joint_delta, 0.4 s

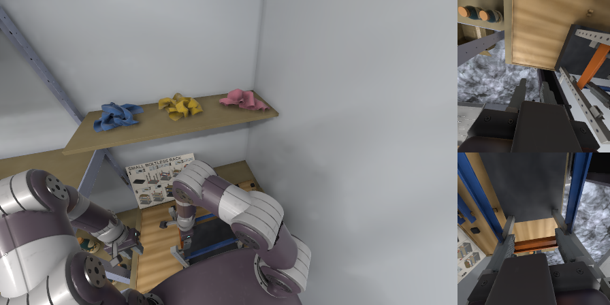R joints -41 36 36 95 63 12 67, 322 92 201, -2 22 -98, -100 -5 1, 85. L joints 21 21 30 117 0 21 -21, 298 278 271, -16 -6 -98, 0 -100 6, 31. Torso joints 986. Base. Camera 21 -25 987, 68 -23 -69, -32 -95 0

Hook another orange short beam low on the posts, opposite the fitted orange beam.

R490503508491526491516490 B500500500
